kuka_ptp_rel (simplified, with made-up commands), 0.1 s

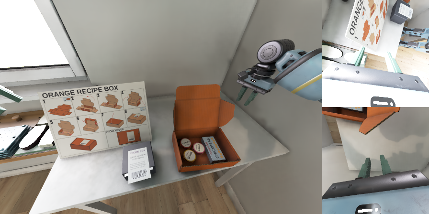R joints 116 46 -69 71 81 -107 -94, 604 -381 195, 0 0 -100, 89 46 0, 28. L joints 121 75 -66 75 117 -108 -61, 478 492 280, 6 -52 -85, -95 -28 11, 60. Torso joints 371. Base. Head 0 41. Camera 211 0 500, 75 0 -66, 0 -100 0

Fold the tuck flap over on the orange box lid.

L: PTP_REL {A1 0.46, A2 -0.71, A3 0.72, A4 3.67, A5 -0.91, A6 1.19, A7 3.37}
L: GRIP(99.8)
